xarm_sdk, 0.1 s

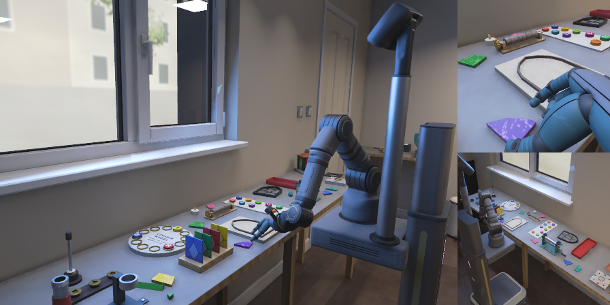R 332 319 47, 63 37 -68, 51 -86 0, 31, tips 13 8 105, 13 68 105, 5 36 63. Base. Camera -247 1256 524, 59 -79 -16, -80 -60 2
arm.set_servo_cartesian([331.5, 318.5, 47.2, 179.9, -46.8, 30.6])
arm.set_gripper_position(331)
arm.move_thumb(13.0, 8.2, 104.5)
arm.move_index(12.9, 68.1, 105.4)
arm.move_middle(5.2, 36.3, 62.6)
base.move(0.0, 0.0, 0.0)

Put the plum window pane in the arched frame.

arm.set_servo_cartesian([331.4, 319.2, 36.4, 180.0, -46.7, 30.6])
arm.set_gripper_position(304)
arm.move_thumb(13.0, 11.2, 104.5)
arm.move_index(12.9, 65.1, 105.4)
arm.move_middle(5.2, 36.3, 61.8)
